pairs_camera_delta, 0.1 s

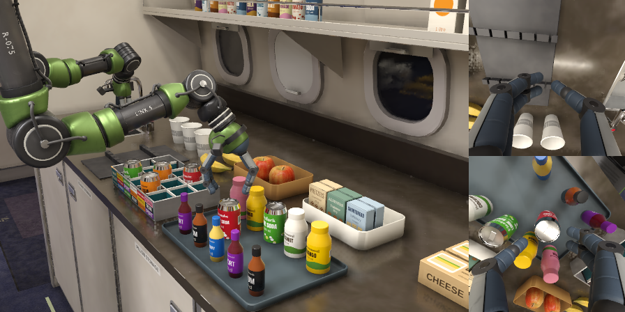R -12 71 1176, 1 95 32, -97 -7 21, 59, tips 0 -38 146, 12 38 147, -12 37 146. L -382 -124 1767, 1 95 32, -52 -27 81, 12, tips 0 15 145, 12 -14 147, -12 -14 146. Base. Camera 579, -1 -95 -32

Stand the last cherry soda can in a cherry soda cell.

R: position x=+0 y=+36 z=+12 rotation rx=+0.0 ry=+0.0 rz=-0.1 grip=+1 thumb thumb_x=+0 thumb_y=+0 thumb_z=+0 index index_x=+0 index_y=+0 index_z=+0 middle middle_x=+0 middle_y=+0 middle_z=+0 | L: position x=+0 y=+0 z=+0 grip=+1 thumb thumb_x=+0 thumb_y=+0 thumb_z=+0 index index_x=+0 index_y=+0 index_z=+0 middle middle_x=+0 middle_y=+0 middle_z=+0 | base forward=+0 left=+0 turn_left=+0.0
